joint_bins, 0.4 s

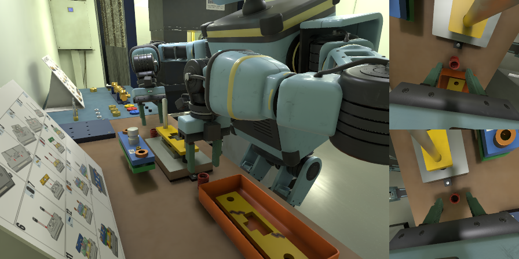R joints 106 62 -93 132 -91 67 -20, 360 -181 951, 1 34 -94, 100 0 0, 56. L joints 101 48 -86 133 83 -92 -6, 349 180 951, 0 1 -100, -100 1 0, 56. Torso joints 453. Base. Camera 598 614 1226, -43 -83 -35, -89 45 1

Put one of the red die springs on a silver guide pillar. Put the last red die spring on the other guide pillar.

114 126 121 124 110 118 127 129 114 126 119 124 108 136 127 129 128 128 128 128
